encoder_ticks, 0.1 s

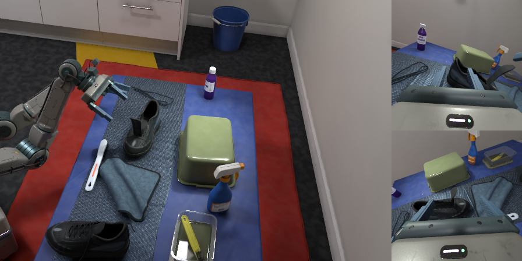R joints 60 -15 90 -60 -105 -148, 716 -263 211, 47 -68 -56, -86 -51 -10, 110. L joints 56 -20 62 40 -53 150, 850 -113 138, 64 -76 -12, -72 -65 25, 50. Torso joints 106. Camera 144 -1233 1132, 53 51 -67, 75 -65 10
2731,1874,3070,1367,855,370,110,2683,1826,2758,2505,1447,3758,50,106

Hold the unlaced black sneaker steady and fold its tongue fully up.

done
